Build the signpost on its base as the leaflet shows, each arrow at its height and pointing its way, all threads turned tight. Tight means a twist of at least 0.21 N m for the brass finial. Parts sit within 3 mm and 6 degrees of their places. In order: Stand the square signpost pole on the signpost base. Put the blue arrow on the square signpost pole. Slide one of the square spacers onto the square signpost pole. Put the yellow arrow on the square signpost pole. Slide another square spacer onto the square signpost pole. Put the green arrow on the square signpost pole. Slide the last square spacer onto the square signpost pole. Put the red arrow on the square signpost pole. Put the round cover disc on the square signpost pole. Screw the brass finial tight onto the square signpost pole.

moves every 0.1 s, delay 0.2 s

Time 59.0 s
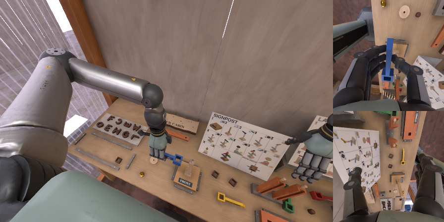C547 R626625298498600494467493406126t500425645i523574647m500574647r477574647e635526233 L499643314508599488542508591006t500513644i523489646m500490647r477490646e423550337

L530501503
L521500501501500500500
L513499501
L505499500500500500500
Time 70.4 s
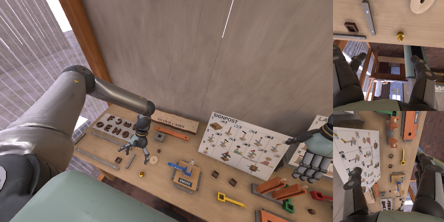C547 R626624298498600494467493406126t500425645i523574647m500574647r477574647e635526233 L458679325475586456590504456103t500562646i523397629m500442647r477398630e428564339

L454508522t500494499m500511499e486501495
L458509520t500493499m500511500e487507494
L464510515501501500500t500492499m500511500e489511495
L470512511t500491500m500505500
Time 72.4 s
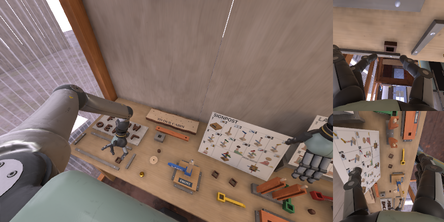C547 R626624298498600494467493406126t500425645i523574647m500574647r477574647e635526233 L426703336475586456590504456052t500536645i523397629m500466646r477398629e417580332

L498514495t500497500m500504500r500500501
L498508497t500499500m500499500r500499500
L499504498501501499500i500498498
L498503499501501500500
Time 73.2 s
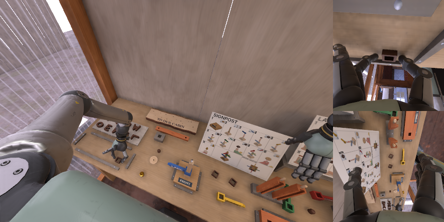C547 R626625298498600494467493406126t500425645i523574647m500574647r477574647e635526233 L425708334476587456590502456047t500533644i523403634m500468646r477398630e418584332

L499498498t500497501i500494494m500503501
L499498498t500493500m500506500
Lt500490500m500510500
Lt500495500m500504500
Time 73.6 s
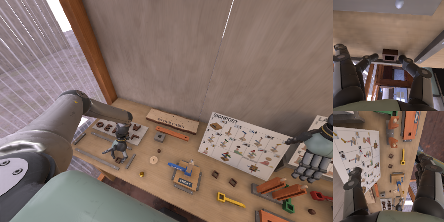C547 R626624298498600494467493406126t500425645i523574647m500574647r477574647e635526233 L425708334475587457589503456044t500532645i523403634m500470647r477398630e417583332

Lt500496499i500496496m500506499r500501500
Lt500499500i500495496m500501500r500499499
Lt500495500m500504500
Lt500497499m500504499
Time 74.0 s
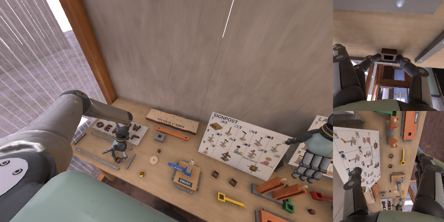C547 R626624298498600494467493406126t500425645i523574647m500574647r477574647e635526233 L425708334475587457589504455032t500526645i523402634m500476646r477400631e417583332

L500499499t500493498i500499499m500510497r500500499
Lt500490497i500504504m500516495r500504503
L500497499t500490497i500508506m500516495r500507506
L500495499t500489497i500508506m500516495r500506505
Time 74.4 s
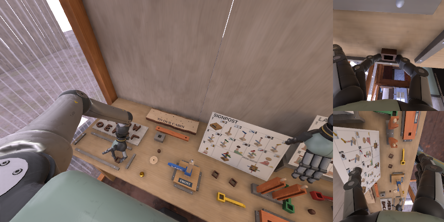C547 R626624298498600494467493406126t500425645i523574647m500574647r477574647e635526233 L425708334475587457589504455030t500525645i523400631m500477646r477401632e417583332

L500492500i500506505r500504503
L501489500i500507504r500504502
L501486501i500507504m500516495
L502485502
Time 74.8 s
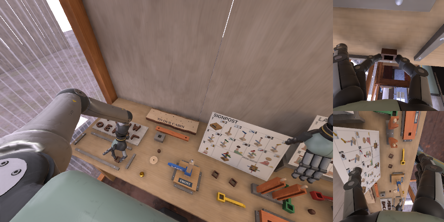C547 R626624298498600494467493406126t500425645i523574647m500574647r477574647e635526233 L425705334475587457589504455029t500524645i523408638m500478646r477409638e417582332

L502485502i500507504r500499499
L501487502i500507504
L501491501
L501495500
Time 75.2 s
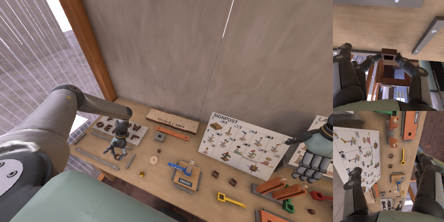C547 R626624298498600494467493406126t500425645i523574647m500574647r477574647e635526233 L426699335475587457589504455029t500524645i523416642m500478646r477416643e414577332

hold
hold
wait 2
L508495497
L518490495
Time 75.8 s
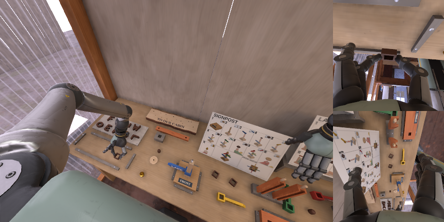C547 R626624298498600494467493406126t500425645i523574647m500574647r477574647e635526233 L426698336475587457589504455029t500524645i523420645m500478646r477416643e414576332

L526486493500499500500
L531483491
L536479490
L542477489
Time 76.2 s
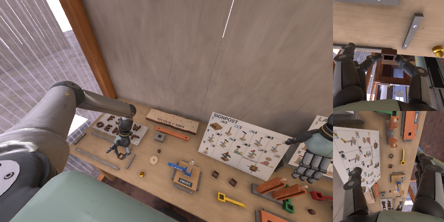C547 R626624298498600494467493406126t500425645i523574647m500574647r477574647e635526233 L434693334475587457590504456029t500524645i523420645m500478646r477416643e415574333

L548474488
L552472486499499500500e526490510
L554471486e532484511
L555470486e538482512
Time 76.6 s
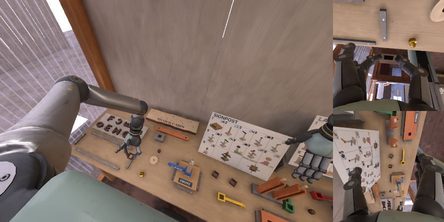C547 R626625298498600494467493406126t500425645i523574647m500574647r477574647e635526233 L456681328475587457590504456029t500524645i523420645m500478646r477416643e423570337

L555470486e542478510
L555470486e542480507
L555469486e542483505
L554470486e544480503
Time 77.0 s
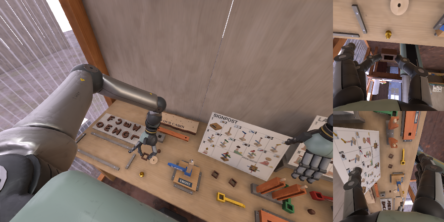C547 R626625298498600494467493406126t500425645i523574647m500574647r477574647e635526233 L477670323475587457590505456029t500524645i523420645m500478646r477416643e435563340

L554469486500499500500e545481499
L553470486e545478497
L552471487e546478493
L551472488e542483492
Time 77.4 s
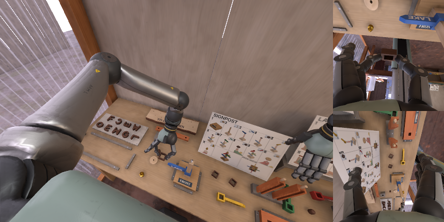C547 R626625298498600494467493406126t500425645i523574647m500574647r477574647e635526233 L500657316475587457590505457029t500524645i523420645m500478646r477416643e453555341

L547474488e540482489
L541478489e536483488
L534484491500499499500e531491488
L530489492
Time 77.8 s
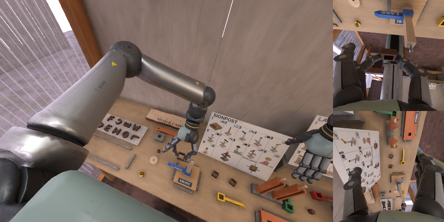C547 R626625298498600494467493406126t500425645i523574647m500574647r477574647e634526233 L524644310475587457590505457029t500524645i523420645m500478646r477416643e475544336

L519500495
L508509498
L501509499
hold
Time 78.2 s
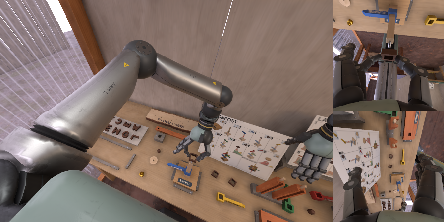C547 R626625298498600494467493406126t500425645i523574647m500574647r477574647e634526233 L533643308475587457591505458029t500524645i523420645m500478646r477416643e482544333

L498500499
hold
hold
hold
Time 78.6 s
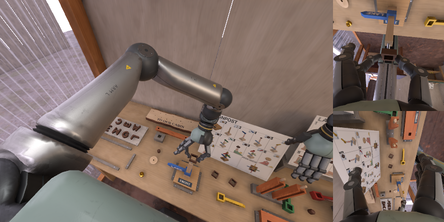C547 R626625298498600494467493406126t500425645i523574647m500574647r477574647e635526233 L534645308476587456591505458029t500524645i523420645m500478646r477416643e484545333

hold
hold
L497500499
hold
L498499499
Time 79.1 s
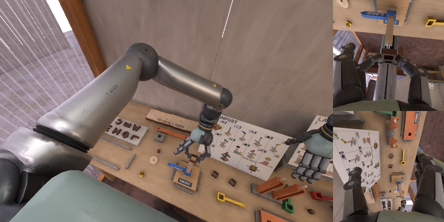C547 R626625298498600494467493406126t500425645i523574647m500574647r477574647e634526233 L534645308476587457591505458029t500524645i523420645m500478646r477416643e483545333

hold
hold
L497500499
L496501499500501500500
L496502499
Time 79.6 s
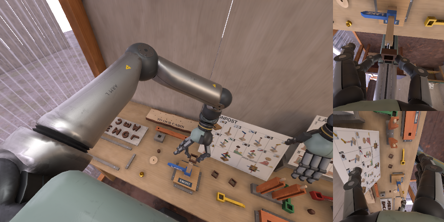C547 R626625298498600494467493406126t500425645i523574647m500574647r477574647e634526233 L533645308476587457591505458029t500524645i523420645m500478646r477416643e483545333

L496503499
L497508499
L498513499
L498514499
